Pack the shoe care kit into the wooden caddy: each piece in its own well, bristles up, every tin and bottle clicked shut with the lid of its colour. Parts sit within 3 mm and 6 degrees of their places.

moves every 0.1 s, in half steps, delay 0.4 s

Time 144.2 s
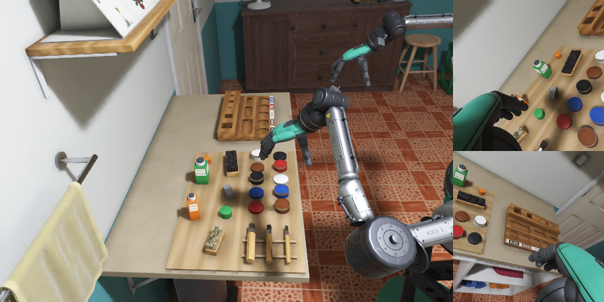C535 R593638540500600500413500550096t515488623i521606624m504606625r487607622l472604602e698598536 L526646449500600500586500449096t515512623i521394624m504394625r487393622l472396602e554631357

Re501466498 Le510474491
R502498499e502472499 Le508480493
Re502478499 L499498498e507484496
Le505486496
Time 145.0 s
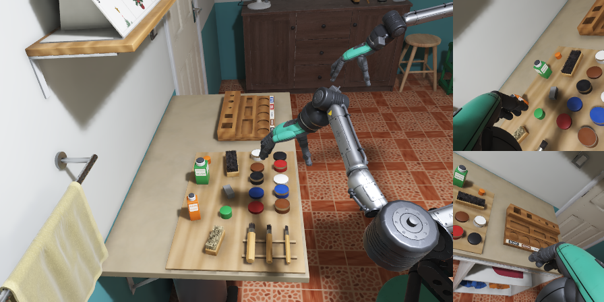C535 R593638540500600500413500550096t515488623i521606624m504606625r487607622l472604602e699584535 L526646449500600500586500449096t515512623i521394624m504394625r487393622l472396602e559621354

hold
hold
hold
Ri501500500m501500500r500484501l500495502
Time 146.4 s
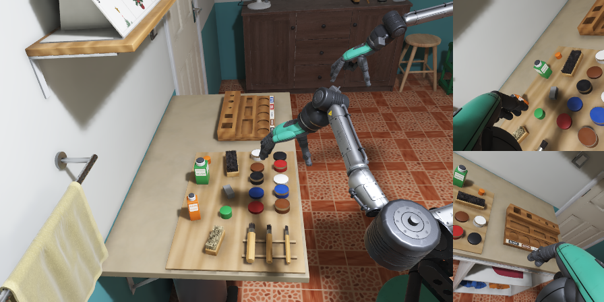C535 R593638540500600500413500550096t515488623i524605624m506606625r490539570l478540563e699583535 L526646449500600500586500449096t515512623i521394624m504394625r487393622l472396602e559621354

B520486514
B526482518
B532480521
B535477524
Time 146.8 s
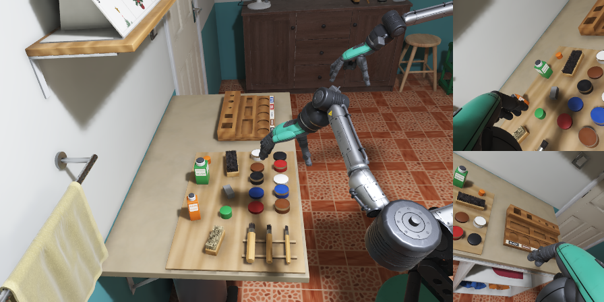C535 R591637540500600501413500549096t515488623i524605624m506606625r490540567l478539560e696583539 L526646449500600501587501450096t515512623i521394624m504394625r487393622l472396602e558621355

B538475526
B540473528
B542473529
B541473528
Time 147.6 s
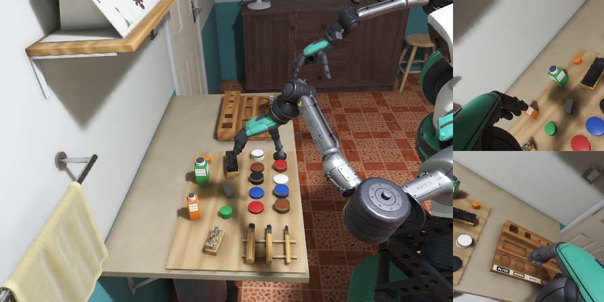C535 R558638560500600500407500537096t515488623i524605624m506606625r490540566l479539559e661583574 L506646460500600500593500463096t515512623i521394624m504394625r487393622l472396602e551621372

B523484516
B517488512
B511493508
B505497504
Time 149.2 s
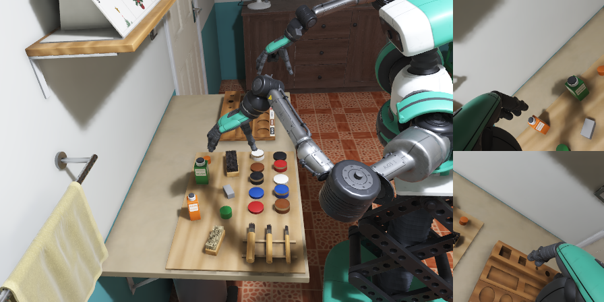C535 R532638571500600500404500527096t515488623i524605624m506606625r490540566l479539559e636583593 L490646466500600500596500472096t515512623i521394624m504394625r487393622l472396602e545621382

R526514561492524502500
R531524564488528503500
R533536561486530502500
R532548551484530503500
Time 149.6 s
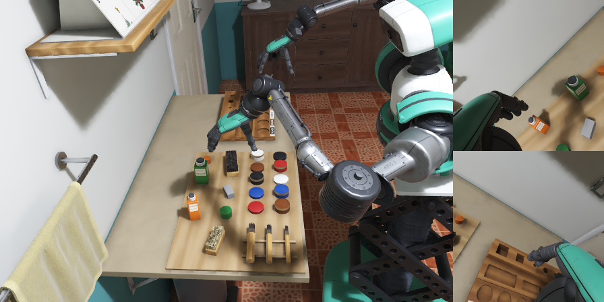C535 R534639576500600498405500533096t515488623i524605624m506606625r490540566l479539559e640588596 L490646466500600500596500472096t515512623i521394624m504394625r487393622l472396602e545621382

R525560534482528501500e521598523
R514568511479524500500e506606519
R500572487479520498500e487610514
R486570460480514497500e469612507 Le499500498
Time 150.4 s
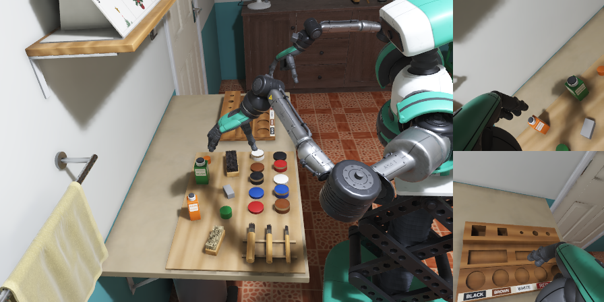C535 R541659588493596474423511563096t515488623i524605624m506606625r490540566l479539559e646626604 L490646466500600500596500472096t515512623i521394624m504394625r487393622l472396602e545621382

R458508392497492503500e415550479
R465500396499490504500e420536476
R470492407502490506500e428524475
R479490423504492505500e439514478
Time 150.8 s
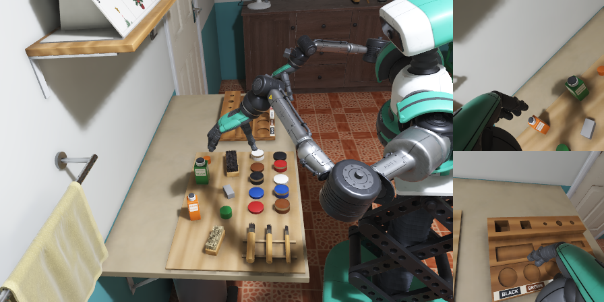C535 R533669569493594466424517562096t515488623i524605624m506606625r490540566l479539559e630644602 L490646466500600500596500472096t515512623i521394624m504394625r487393622l472396602e545620382

R486490439504494505500e453508483
R490492459e469504486
R496496478501498502500
hold
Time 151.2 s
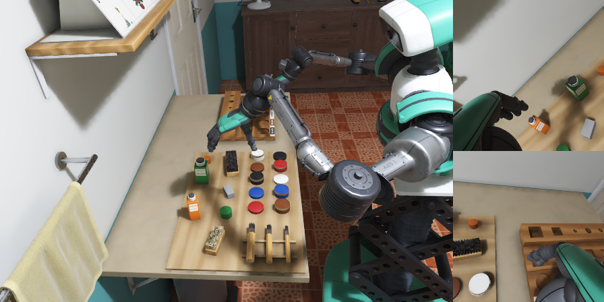C535 R526668548492594466419514557096t515488623i524605624m506606625r490540566l479539559e614650597 L490646466500600500596500472096t515512623i521394624m504394625r487393622l472396602e545620382

hold
hold
hold
R505520494508500498500t500504501i500493501m500496500 L509500481
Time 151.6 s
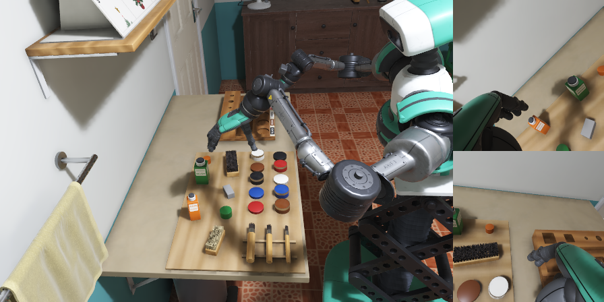C535 R524667540491594467418512555096t515488623i524605624m506606625r490540566l479539559e610651595 L490646466500600500596500472096t515512623i521394624m504394625r487393622l472396602e546620382

R511544488515500495500t500510501i500487501m500490500 L521500458
R519568480521500494500t500511501i500486501m500488500 L533498434
R522586477527500492500t500512500i500489500m500488500 L538498418
R524594474531502491500t500511500i500496500m500489500 L544498408
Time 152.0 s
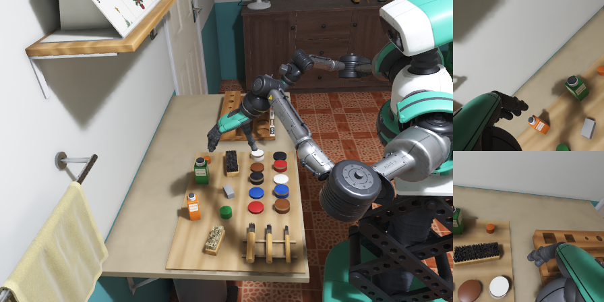C535 R524669540492595469418511556096t515488623i524604625m506606625r490540566l479539559e610651595 L491646465500600500596500472096t515512623i521394624m504394625r487393622l472396602e546620381

R524590476529502493500t500506500i500496500m500495500 L547500405
R519574480524500495500t500504500m500495500e484522480 L546498403
R515554487517500495500t500508500i500496500r500500499 L546498403
R507528494510502497500t500502500i500499500 L547498405
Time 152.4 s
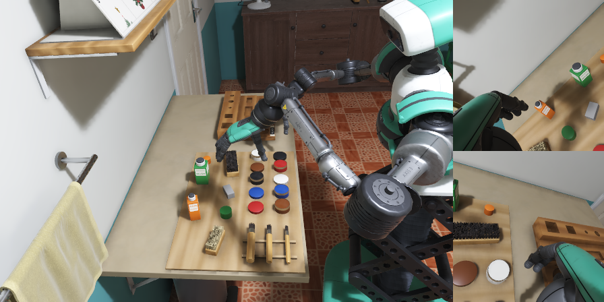C535 R529686537497599487418505557071t515503624i524588626m506591625r490540566l479539559e607657591 L499646449499600501596501472096t515512623i521394624m504394625r487393622l472396602e560621368

R503510497504500499500 L547500405
R502500499t500497500 L546500403
L546498403e615504487
L544498408e603510497
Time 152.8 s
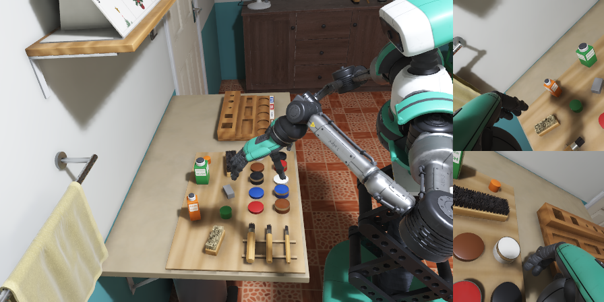C535 R532698534500600500419500558060t515510624i524585626m506586625r490540566l479539559e605661587 L508646428499600500596501472096t515512623i521394624m504394625r487393622l472396602e583621355

L540500415e590516502
L532500432
L523500451
L513500473
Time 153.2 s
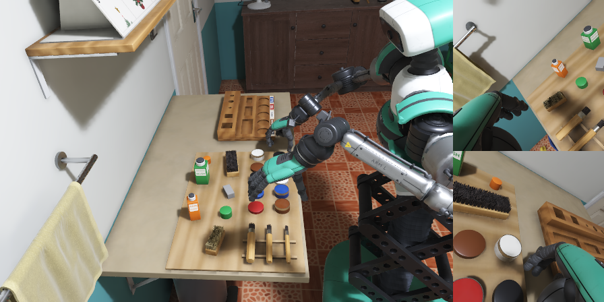C535 R532698534500600500418500558063t515508624i524586626m506586625r490540566l479539559e605661587 L518646408499600500596501472096t515512623i521394624m504394625r487393622l472396602e607621352

hold
hold
hold
R499518498
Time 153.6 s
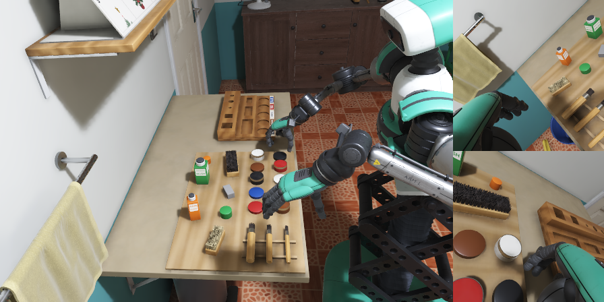C535 R532698534500600500418500558063t515508624i524586626m506586625r490540566l479539559e605661587 L523646397499600500596501472096t515512623i521394624m504394625r487393622l472396602e619623353

R499536496
R498544494
R498540494
R499524496
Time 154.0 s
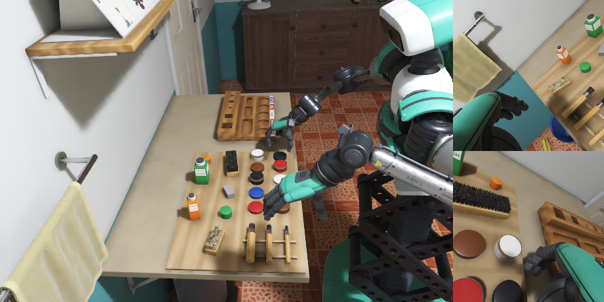C535 R532699534500600500418500558063t515508624i524586626m506586625r490540566l479539559e605661587 L523646397499600500596501472096t515512623i521394624m504394625r487393622l472396602e619623353

R500508500500500500500
hold
Rm501501500
Rt500503500i500498500m501498500
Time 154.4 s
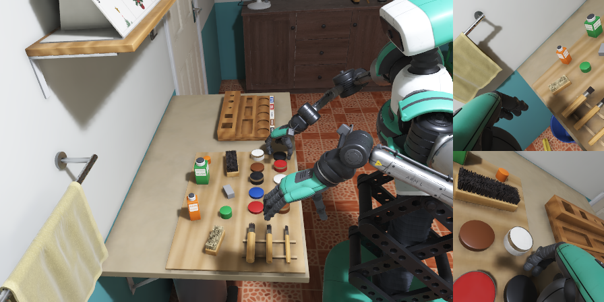C535 R531707533500600501418500558063t515508624i524586626m506585625r490540566l479539559e606664586 L523646397500600500596500472096t515512623i521394624m504394625r487393622l472396602e619623353

Rt500505500i500496500m500495500
hold
Rt500505500i500495500m500495500
Rt500505500m500495500
Ri500495500
Rt500505500i500495500m500495500
Ri500495500m500496500
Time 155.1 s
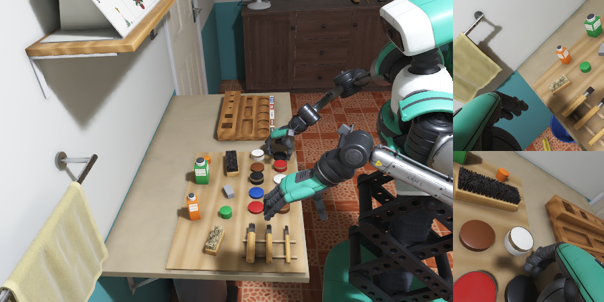C535 R531707533500600501418500558057t515510624i524584626m506582625r490540566l479539559e606664586 L523646397500600500596500472096t515512623i521394624m504394625r487393622l472396602e619623353

Rt500504500i500495500m500496500
Rt500499500i500495500m500501500
Ri500495500
Ri500494500
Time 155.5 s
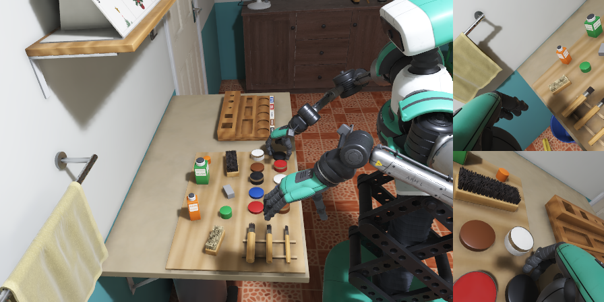C535 R531707533500600500418500558049t515513624i524579626m506576625r490540566l479539559e606664586 L523646397500600500596500472096t515512623i521394624m504394625r487393622l472396602e619623353

hold
Ri499494500
Rt500501500i499493499
Ri499493499
Rt500503500i500497499m500499500
Rt500510499i499496499m500496499r500500499l500500499
Rt501515499i499493499m500494499r500500497l500500497
Rt501517498i499491499m500494499l501500497
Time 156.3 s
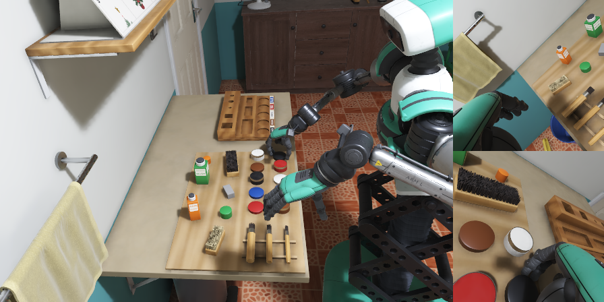C535 R531707533499600501418499558049t515512624i524574626m506577625r490540566l479539559e606664586 L523646397500600500596500472096t515512623i521394624m504394625r487393622l472396602e619623353

R502500499t501516498i499490499m500494499r500500497
R500482500i499489498m500493498r500500497l501501498
R497460497500500500500l500500498
R483448478501498502500t501516498r500500497l500500498
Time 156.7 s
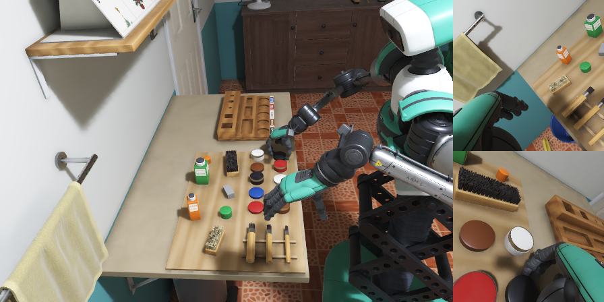C535 R531707533500600500418500558045t515515624i524574626m506575625r490540563l479539557e606664586 L523646397500600500596501472096t515512623i521394624m504394625r487393622l472396602e619623353

R468452455500496500500r500500497l500500498
R452470435500492500500e431500451
R440486424500490500500m500494499r500501498l500501498e429500442
R438496418500490500500e430500433
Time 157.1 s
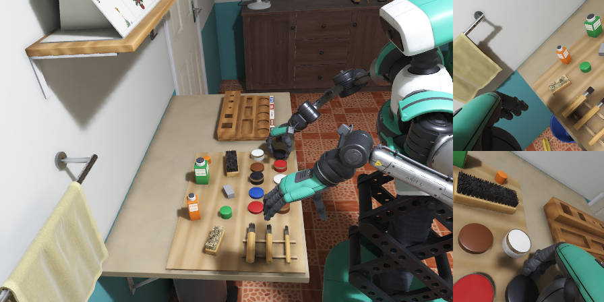C535 R531702532500600500418499558045t515515624i524574626m506575625r491540561l479539555e603663585 L523646397500600500596500472096t515512623i521394624m504394625r487393622l472396602e619623353

R438494418500490500500
R443496421500490500500t502517497r499501499l500501499
R448496430499492502500
R462508451499494502500
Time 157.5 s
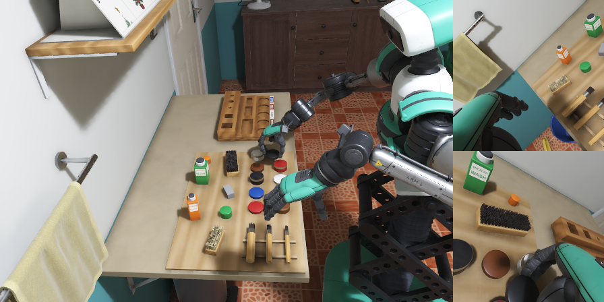C535 R520696518500600501415500553045t514514625i524573626m506575625r491540558l479540553e588663572 L523646397500600500596500473096t515512623i521394624m504394625r487393622l472396602e619623353

R479518473r500501499l500501499
R493518490 L501500502
hold
hold
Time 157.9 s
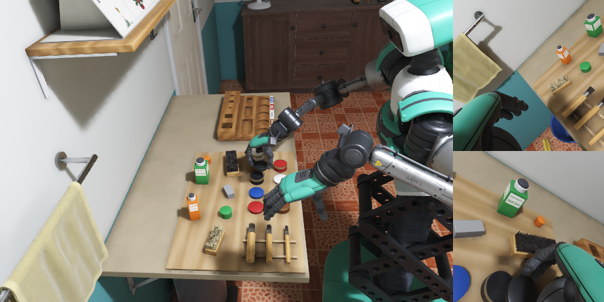C535 R508695502500600501412500547045t515515624i524573626m506575625r490541557l478541551e579662559 L523646397500600500596500473096t515512623i521394624m504394625r487393622l472396602e619623353

hold
R500508500
R500516500
R500516500498498501500
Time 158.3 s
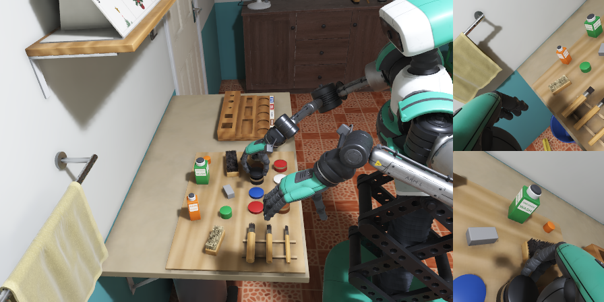C535 R507698500500600501412499547045t515515624i524573626m506575625r490542556l478542551e579663558 L523646397500600500596500472096t515512623i521394624m504394625r487393622l472396602e618623353

R501512502
R501510502
R500508500
hold
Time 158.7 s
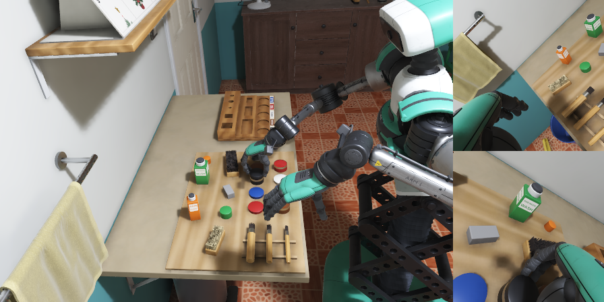C535 R507701500499600500411499546044t515515624i524573626m506575625r490542556l478542551e579664558 L523646397500600500596500472096t515512623i521394624m504394625r487393622l472396602e618623353

hold
hold
R500502500t501508499i499495499m500497499
Rt499500500i500499500m500499500
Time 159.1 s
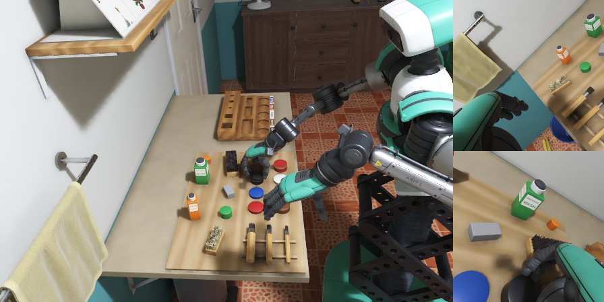C535 R507702500499600500411499546045t515514624i524574626m506575625r490542556l478542551e580665558 L523646397500600500596500472096t515512623i521394624m504394625r487393622l472396602e618623353

R502502499t500499500i500501500m500501500
Rt500499500i500502500m500502500
Rt500499500i500503500m500503500
Rt500498500i500503500m500503500
R500498500t501494500i500509500m500507500r500500503l500498503
R500494500t501496500r500499504l500499503
R502482499t501498500r500497505l501498506e495488504
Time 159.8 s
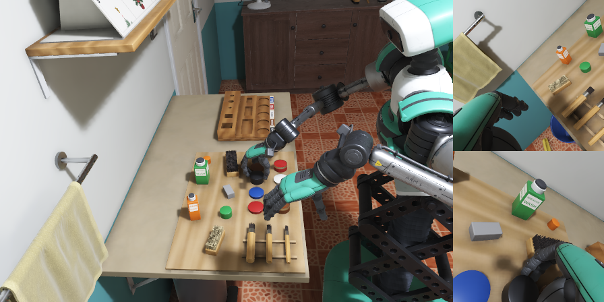C535 R507703500499600500411499546049t514512624i524576626m506577625r490542556l478542551e580665558 L523646397500600500596500472096t515512623i521394624m504394625r487393622l472396602e618623353

R508474498499500496500t500501500i499501500r500499506l500500504
R522476489494500487500l500500503
R534486482492500481500r500501503l500500502
R533494484492500481500r500500502
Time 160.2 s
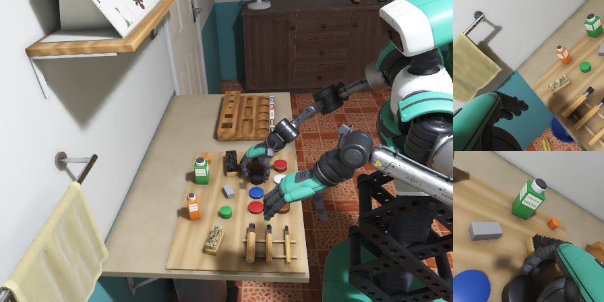C535 R507701500499600500411500546061t515508624i524584626m506584625r490541560l478540554e580664558 L523646397500600500596500472096t515512623i521394624m504394625r487393622l472396602e619623353

R524502489494500485500
R513512494l501500501
R506522498r500500501
R504530499
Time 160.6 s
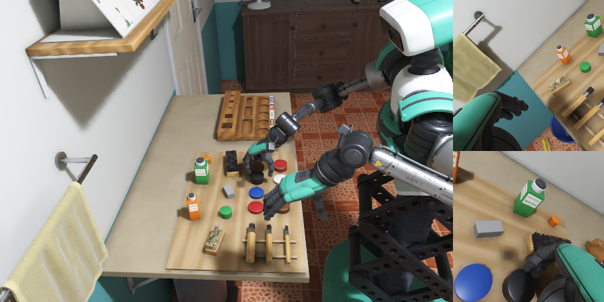C535 R512698497509600496412509546060t515509624i523584626m506584625r490541564l478540558e579664557 L523646397500600500596500472096t515512623i521394624m504394625r487393622l472396602e619623353

R504538499i501500500l500499501
R504538499
R504534501m501502501
R504514499
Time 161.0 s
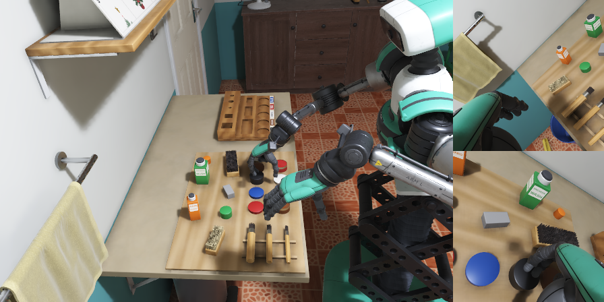C535 R514699496511599494412513546060t515509624i523584625m506584625r490540566l479540559e580665557 L523646397499600500596501472096t515512623i521394624m504394625r487393622l472396602e619623353

R501494502i501502501m501503502
R482492510502498501500i501501501
R466496518508500514500e492486509
R466504518509500516500m500499500
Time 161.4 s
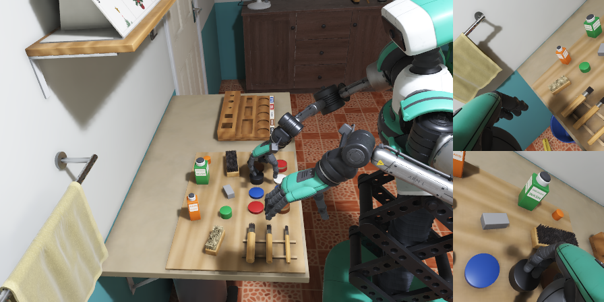C535 R514699496509599495412510546059t515509624i523583625m506583624r490540566l479539560e580665557 L524646397499600500596501472096t515512623i521394624m504394625r487393622l472396602e619623353

R473512516506500513500
R484520509505500509500i499499499m499499499
R495526504
R500518500
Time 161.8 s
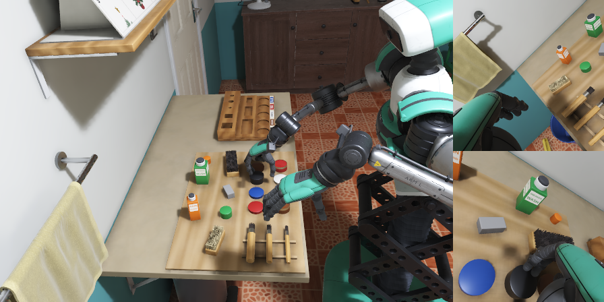C535 R510699499505600499411505546061t515509624i524585626m507586626r490540566l479539560e578663558 L523646397500600500596500473096t515512623i521394624m504394625r487393622l472396602e618624353

hold
hold
Rt500503500i500496500m500497500
Rt500505500i500494500m500495500
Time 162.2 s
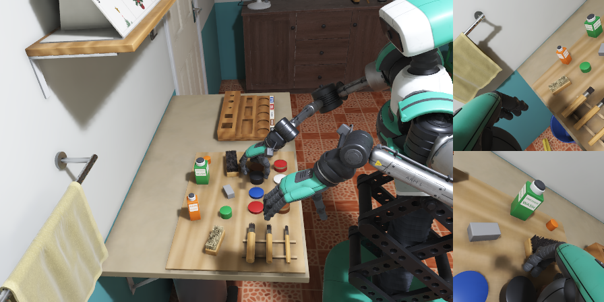C535 R507703500500600501411499546060t515509624i524584625m506584625r490540566l479539560e579664558 L523646397500600500596500473096t515512623i521394624m504394625r487393622l472396602e618624353

Rt500505500
Rt500505500i500495500m500495500
Rt500504500i500496500m500495500
Rt500504500i500496500
Rt500499500i500501500m500495500
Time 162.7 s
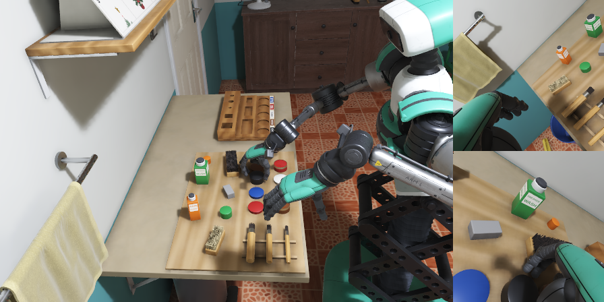C535 R507703500500600501411499546053t515512624i523580625m506581625r490540566l479539560e579664558 L523646397500600500596500472096t515512623i521394624m504394625r487393622l472396602e618624353

Rt500503500i500499500m500499500
Rt501509499i500497500m500497499r500500498l500500498
Rt501516498i499493500m500495499r500500497l501500497
R500496500t501516497i499493499m500494498
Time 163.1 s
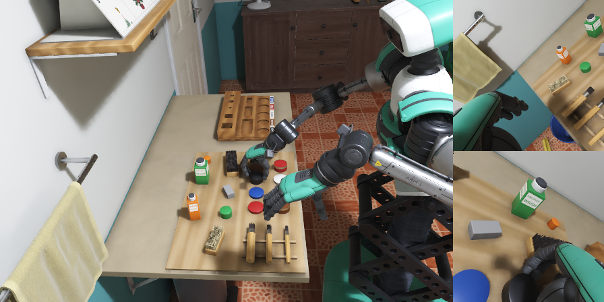C535 R507703500500600501411499546048t515514624i524577625m506576625r490540566l479539560e579664558 L523646397500600500596500472096t515512623i521394624m504394625r487393622l472396602e618624353

R501480502t501516498i499492499m500492498r500500497l501501497
R503462510i499491499r500500497
R507460539l500500498
R512466569501500502500r500500497l500500498e523484558
R514474590e536484571
R516478597501500504500r500500497l500501498e544484572
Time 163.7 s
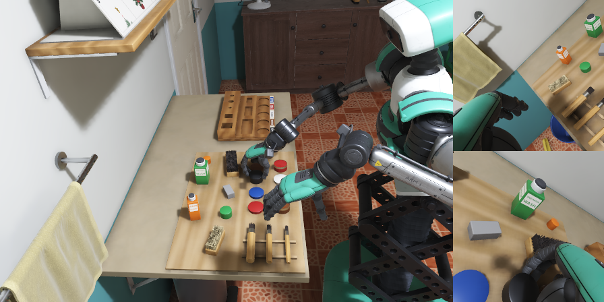C535 R507701501500600501411499546045t515516624i524576625m506576625r490540562l479540556e579663559 L523646397500600500596500472096t515512623i521394624m504394625r487393622l472396602e618624353

R517484599e550486571
R517484599503500503500e553484568
R517490599t500516497r500501499l500501498e559482564
R517496599501502504500e563480558
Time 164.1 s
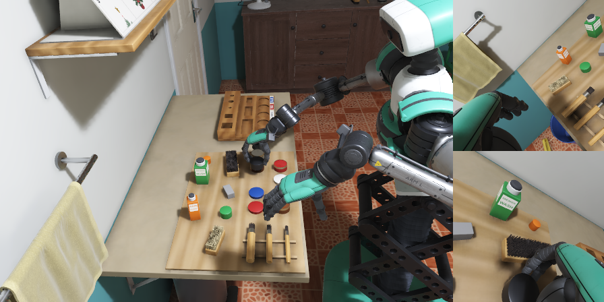C535 R509694516498600501411498546045t515516624i524576626m506576625r490540559l479540554e586660573 L523646397500600500596500472096t515512623i521394624m504394625r487393622l472396602e619623353

R517502601501502504500e566478555
R517506601503500503500r499501499e567476549
R517512599e567476543
R516514597501500504500e565474537
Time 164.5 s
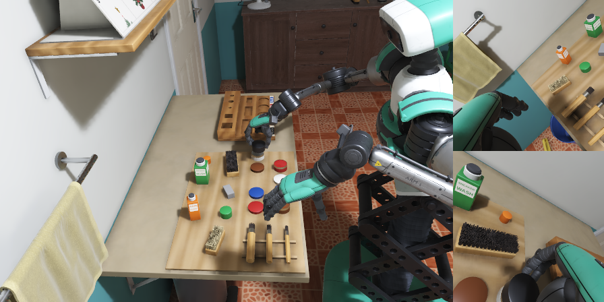C535 R513692537496600503411495546045t515516624i524576626m506576625r491540558l478541552e599656587 L523646397500600500596500472096t515512623i521394624m504394625r487393622l472396602e619623353

R515516594r500502499e562474532
R513514586503500503500e551474525
R512512567
R510508549
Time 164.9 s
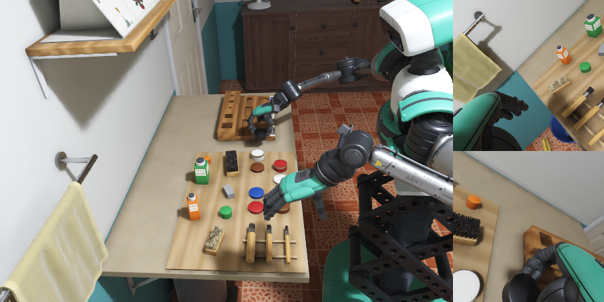C535 R516693558494600504412493546045t515516624i524576626m506576625r490541557l478541551e613651596 L523646397500600500596501472096t515512623i521394624m504394625r487393622l472396602e619623353

R504502528501502502500
hold
R500500500
hold
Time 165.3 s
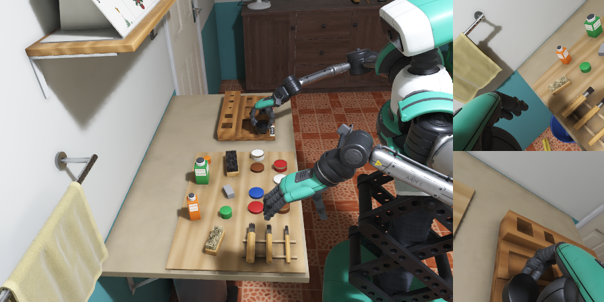C535 R519697575492600505412491546045t515516624i524576626m506576625r490543556l478541551e622647600 L523646397500600500596500473096t515512623i521394624m504394625r487393622l472396602e619623353

R501500498
R503504497499498502500
R505508496497498503500
R504512499497498503500t502516497
R502512499
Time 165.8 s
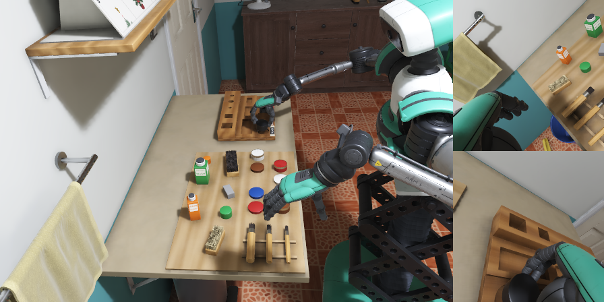C535 R519697577491599505412490547045t515516624i524576626m506576625r490543556l478541551e623646600 L523646397500600500596500472096t515512623i521394624m504394625r487393622l472396602e619623353

R502512499
R504508499
R505506496
R506504498
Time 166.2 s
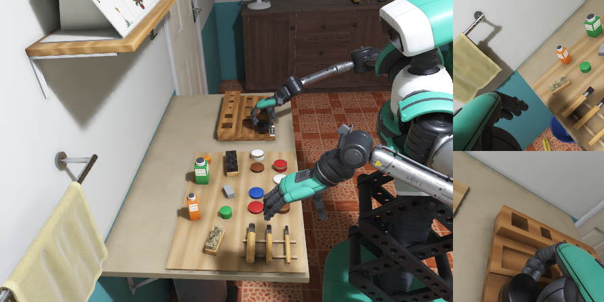C535 R520699576489599503412489546045t515516624i524576626m506576625r490543556l478541551e624647601 L523646397500600500596500472096t515512623i521394624m504394625r487393622l472396602e619623353

R500506500496500493500
R497508503494500487500
R494506502494500487500
R494504502495500491500
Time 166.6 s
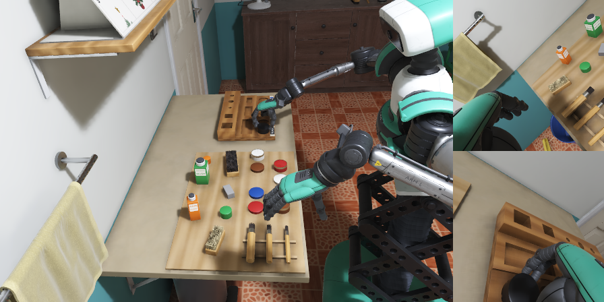C535 R520701576489599503412489546045t515516624i524576626m506576625r490543556l478541551e625647601 L523646397500600500596500472096t515512623i521394624m504394625r487393622l472396602e619623353

hold
hold
hold
R500504500t500512499i499493499m500494499
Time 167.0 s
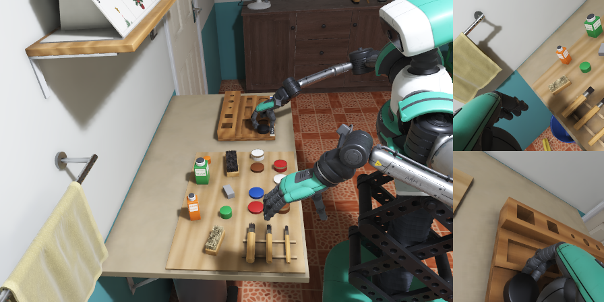C535 R520702576497600500411498546045t515516624i524576626m506576625r490543556l478541551e622648600 L523646397500600500596500472096t515512623i521394624m504394625r487393622l472396602e618623353

Rt500504500i500498500m500498500
Rt500499500i500501500m500501500
Rt500499500i500502500
R500504500t500499500i500502500m500502500
Rt500498500i500502500m500503500
Rt500495500i500506500m500506500r500499501l500499501
R499494496t500493500i500508500m500507500r500499502l501497503
